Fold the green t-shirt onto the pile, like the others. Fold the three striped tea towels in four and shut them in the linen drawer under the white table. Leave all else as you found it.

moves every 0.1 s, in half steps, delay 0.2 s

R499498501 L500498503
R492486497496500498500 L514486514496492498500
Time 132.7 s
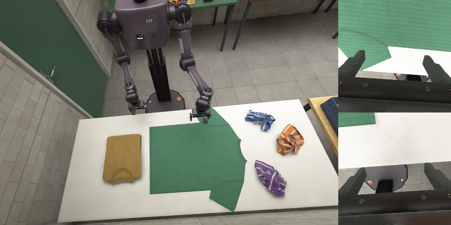C564 R423774385500600500400500493110e397719473 L535763361500600500400500493110e516711445

R480468491490500498500 L536470535489478494500
R475456491486500500500 L550460549486470491500
R473452490486500500500 L554456553486468491500
R473452487486500500500 L554456551485468493500
R472454485486500500500 L554458548486470491500
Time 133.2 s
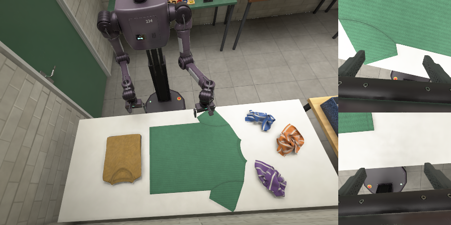C564 R419767383501600492400500493110e395719475 L543756368505600492403503476110e514714452

R471454484486500500500 L557458548487470493500
R473452484486500500500 L557458548487468493500
R473452487486500500500 L556456549486468491500
R475452488486500497500 L555456552486468491500
R473452487486500497500 L555456552486468491500
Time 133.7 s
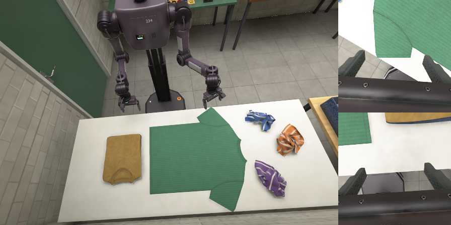C564 R412753378501598479400500492110e394719477 L559744382516597482415505447110e512717464

R473452487486502500500 L555456552486470491500
R472454485486502500500 L557456551486470491500
R472454485486500500500 L555458552486468491500e505502517
R480464491489500500500 L540468539490476493500e505500511
R492484497 L517486517e506500506
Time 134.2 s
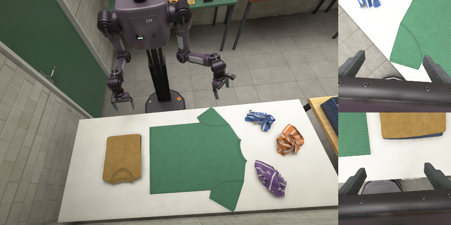C564 R406742375503594467400500493110e397719479 L574733394529593476433502426110e512719472

hold
L497500500500500500500
L497498500
hold
R498498504
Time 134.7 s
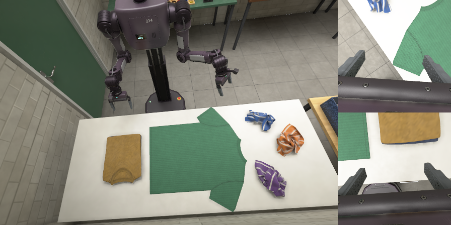C564 R403737373503593463400500493110e398719479 L579730399534591475441500419110e512719474

R497498506 L497496506
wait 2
R499498501
hold
R497504506500500500492 L491504505500502500492
R491522522503500500500 L464524520500512500500
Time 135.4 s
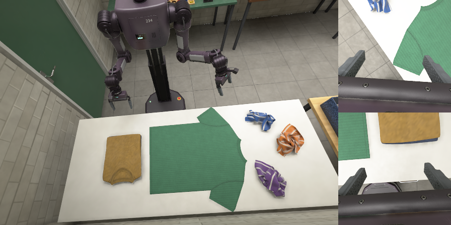C564 R403737374503593463400500493110e398719479 L579729399534591475441500419110e511719473

R484538541506500500485 L438544537501522501485
R481546549506500500500 L428552544501524501500
R481548549506500500492 L426552544501524501477
R482548545508500500500 L427554542501526501500
R484546544508500500493 L431556538501526501493
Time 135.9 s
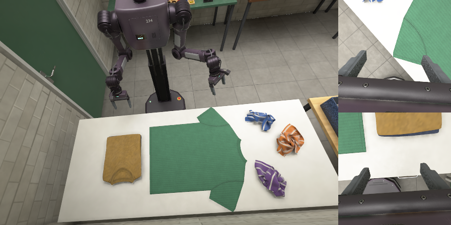C564 R400744380502594466400500493095e400717487 L568738406530591472431500428097e502718485

R484546544507500502500 L433556537503524500500
R485546545507500502492 L431556541503524503492
R483546546507500502500 L430556542503526503500
R484542541506500500500 L434548538501524501500
R490526524 L460530525
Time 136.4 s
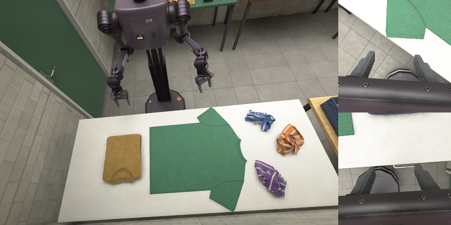C564 R396758393502596473400500493072e403714497 L548753417522592468416501446072e511709517

L487510507499504501500
R499502501503500500493 L493504501500502500493
R491518517 L470520515501510501500
R485536536506500500492e500490520 L443542530501520501492
R483544546507500502500e491490522 L430552542501524501500
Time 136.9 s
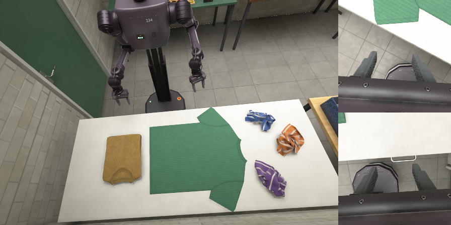C564 R394764398502597476400500493065e406712501 L539760422518592466410501456065e527698529

R482546548507500502493e494490523 L428554547501526501493
R482548545506500500500e500490520 L428554544501526501500
R482548545507500499492e498490518 L427554542503524500492
R484546544507500499500e498492516 L428554541503524500500
R482544542507500502500e498492516 L433552540501524501500
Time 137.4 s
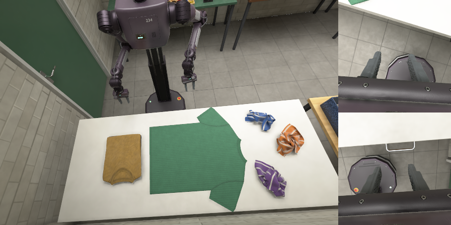C564 R389776410501598481400500493050e405709507 L521775432508593465403500477050e544688529

R488528528e498494510 L456532526501516501500
Re499498501 L483510511
hold
hold
hold
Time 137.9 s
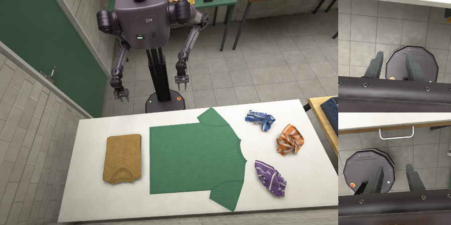C564 R386785418501599486400500493042e405708510 L507785440503594466400500493042e545690527

R500500500
L500500500
R499500501 L500500497
hold
L500500500
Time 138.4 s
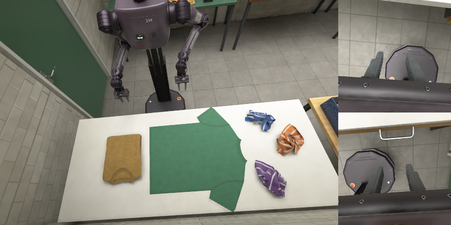C564 R386785418501599486400500493042e404708510 L507785440502594466400500493042e545690527

hold
hold
Re496502498
Re484502498
Re476500501
Re480500500
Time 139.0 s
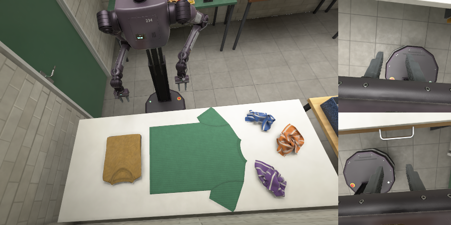C564 R386785418501599486400500493042e404708510 L507785440502594466400500493042e545690527

hold
hold
hold
B501501500
B506507500
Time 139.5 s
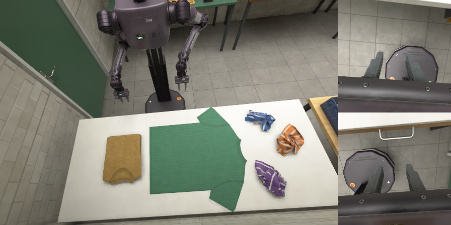C564 R386785418501599486400500493042e400708510 L507785440502594466400500493042e545690527

R500500500 B514515500
B522524500
B528531500
B534538500
B538542501
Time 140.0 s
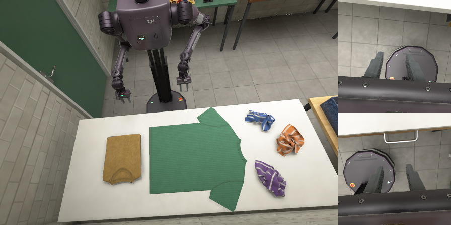C564 R390785415501599486400500493042e407708505 L511785437503594466400500493042e551690521

B541545501
B542547500
B542547500
B541544500
B538541500
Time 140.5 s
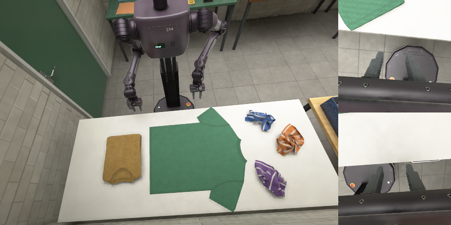C564 R418785393501599486400500493042e432708486 L539785415503594466400500493042e577690502

B533536500
B526529500
B520522500
B512514500
B505506500
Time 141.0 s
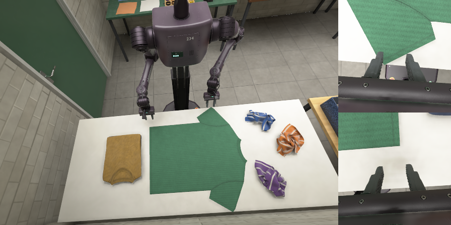C564 R441785374500599486400499493042e455708467 L563786396502594466400500493042e599690484

hold
hold
hold
hold
hold
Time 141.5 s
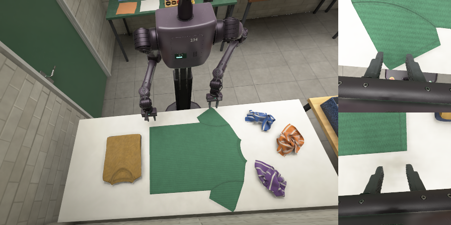C564 R444785372501599486400500493042e459708465 L566785394502594466400500493042e603690481

hold
hold
hold
R497498491487500498500 L497496506494500500500
R499496482476500498500 L498494507487500498500
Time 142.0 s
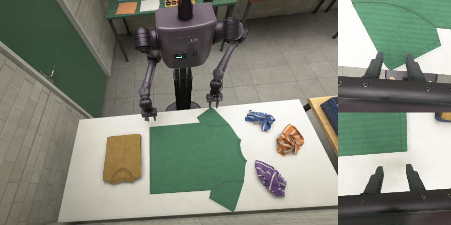C564 R445785372501599486400500493042e459708464 L566785394502594466400500493042e603690481

R499494479473500498500 L497494508484500498500
R499494479470500498500 L498494510484500498500
R499494479470500498500 L498494507484500498500
R500494477472500497500 L498494507486500500500
R500494477472502497500 L497492508486500500500
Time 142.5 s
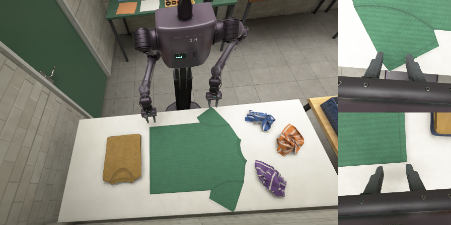C564 R444784367502594467400500493042e458705469 L566784396503590456400500493042e604687483

R499494479473502498500 L498492507486500500500
R497496489483500500500 L498496504490500498500
hold
hold
hold
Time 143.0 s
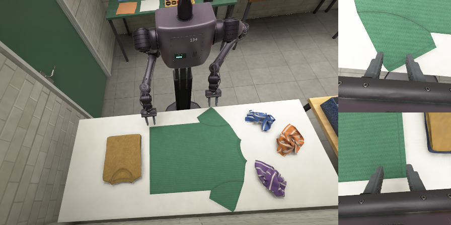C564 R444783362504584446400500493042e459702472 L565783397504584446400500493042e604684485

hold
hold
R500502497
R502502496
hold
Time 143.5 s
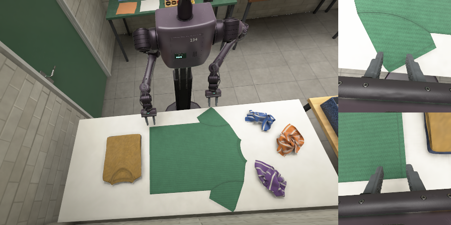C564 R444783362504584445400500493042e459702472 L565783397504584445400500493042e604685486

hold
hold
R500504500 L500504500
R500516500e499516501 L500516500e506516497
R499532501e499534501 L499532501e506534497
R499546501e500544500 L500544500e501544499
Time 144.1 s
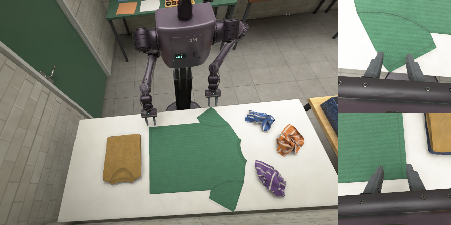C564 R445783361504584445400500493042e459703472 L565783397504584445400500493042e604685485

R500552500e500544497 L500550500e497546500
R500546500e500542497 L500548500e497544500
R500540500e500540500 L499542501e500540500
R500534500e499538501 L499534501e503536500
R500522500e500532503 L500520500e506528503
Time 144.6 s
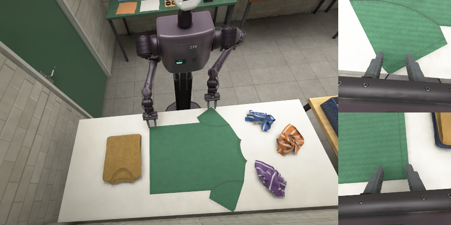C564 R445795361504584445400500493042e459714472 L565795397504584445400500493042e604696485

Le503512503
hold
R499500501
hold
hold
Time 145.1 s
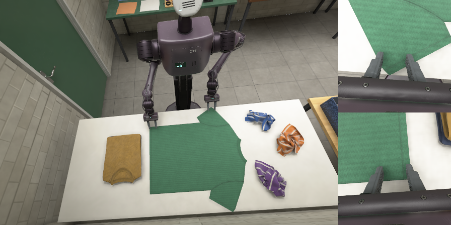C564 R445800361504584445400500493042e459720472 L565800397504584445400500493042e604702485

L499502501
R500504500
R500506500 L500502500
R500506500 L500502500
R500504500 L500502500
R500504500 L499502499
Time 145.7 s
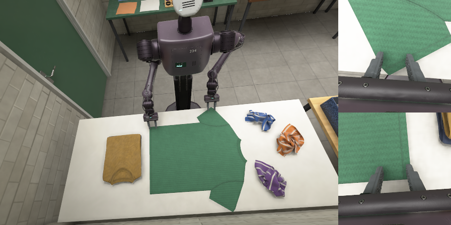C564 R445801361504584445400500493042e459720472 L565800397504584445400500493042e604702485

L499502499
R499502499
R499504499 L499502501
R499504501
hold
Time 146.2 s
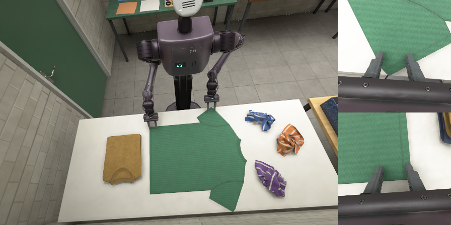C564 R445802361504584445400500493042e459720472 L565801397504584445400500493042e604703485

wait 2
R500502500 L500500500
R500504500 L500502500
L500504500
R500502500
R500504500
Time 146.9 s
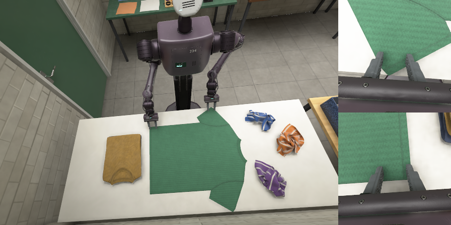C564 R445803361504584445400500493042e459721471 L565801397504584445400500493042e604703485

L500502500
R499504501
L500502500
R499506501 L500502500
L500502500
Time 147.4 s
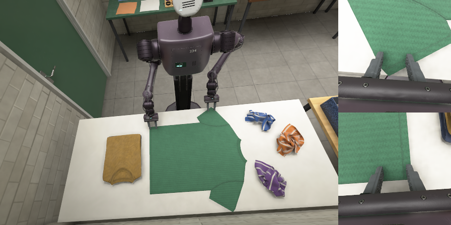C564 R445803361504584445400500493042e459721471 L565802397504584445400500493042e603703485

L499502501
L497502500
L499502499
hold
L499500499
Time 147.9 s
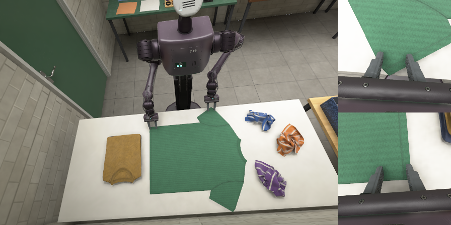C564 R445803361504583445400500493042e459721471 L565803398504584445400500493042e603703485

L499502499
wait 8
L500502500
hold
L499504499
R500504500503500500493 L499504499501502499493
R500506500
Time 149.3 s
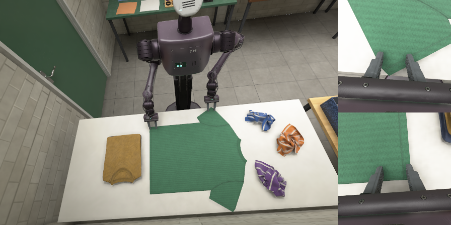C564 R445803361504583445400500493042e459721471 L565803397504584445400500493042e603704485

hold
R499506501501500499504 L500502500
hold
L500504500
R499506501500500500495 L500504500500500500495
